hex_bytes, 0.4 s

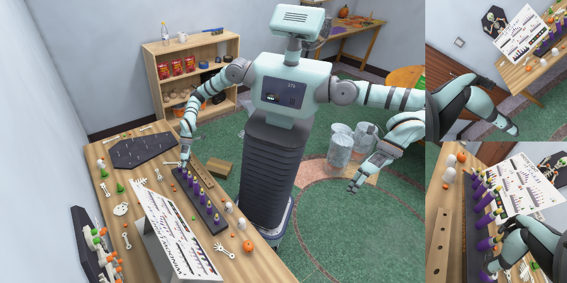R -143 855 818, -1 100 0, -23 0 -97, 28, tips 13 12 91, 13 67 91, 5 37 63. L 450 586 481, 0 100 0, 80 0 60, 81, tips 13 10 103, 18 -89 104, 3 -90 105. Base. Camera 957, -1 65 76, 100 2 0

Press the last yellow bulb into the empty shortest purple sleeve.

7FB8007DB800800800A7E8008008008008008008047F27F380180B7FB800800800000800800800800800800800800800800800800
